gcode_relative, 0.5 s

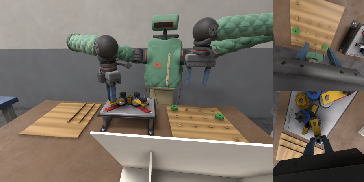R 825 -186 134, 0 0 -100, 65 76 0, 27. L 707 172 189, 0 0 -100, 14 -99 0, 60. Camera 1300 44 376, -90 -22 -38, -23 97 -1

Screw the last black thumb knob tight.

T1 G91 G1 X-0.3 Y0.2 Z-0.2 A0.0 B0.0 C-58.3 S0.0
T2 G91 G1 X-0.2 Y-0.3 Z0.2
